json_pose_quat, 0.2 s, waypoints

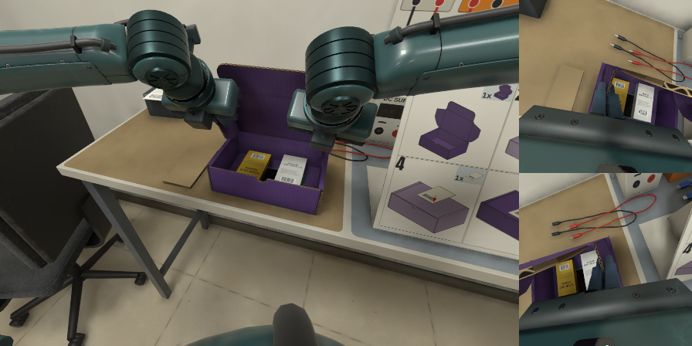R 484 -66 136, 65 -13 -75, -25 -97 -4, 2. L 515 131 141, 65 -11 -75, -12 -99 4, 2. Base. Head 7 41. Camera 112 10 366, 75 9 -66, 12 -99 0
{"right": {"position": [0.484, -0.066, 0.136], "rotation": [0.025, 0.927, -0.124, 0.354], "gripper": 0.002}, "left": {"position": [0.515, 0.131, 0.141], "rotation": [0.038, 0.934, -0.050, 0.352], "gripper": 0.002}, "base": [0.000, 0.000, 0.000], "head": [0.119, 0.720]}

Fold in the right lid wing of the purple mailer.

{"right": {"position": [0.469, -0.065, 0.115], "rotation": [0.028, 0.889, -0.111, 0.443], "gripper": 0.000}, "left": {"position": [0.502, 0.137, 0.120], "rotation": [0.046, 0.896, -0.057, 0.438], "gripper": 0.000}}
